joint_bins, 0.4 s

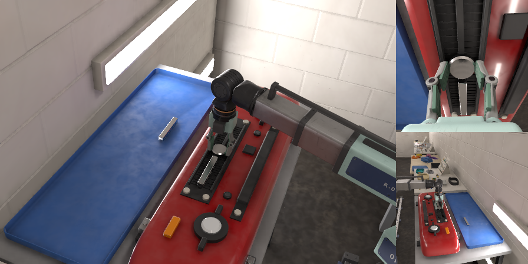R joints 63 95 98 111 0 -94 -105, 351 -595 97, 0 0 -100, -67 75 0, 46. Torso joints 651. Base. Camera 917 268 1006, -38 -67 -64, -89 45 6

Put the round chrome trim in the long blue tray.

128 135 129 129 128 121 128 84 128 128 128 128
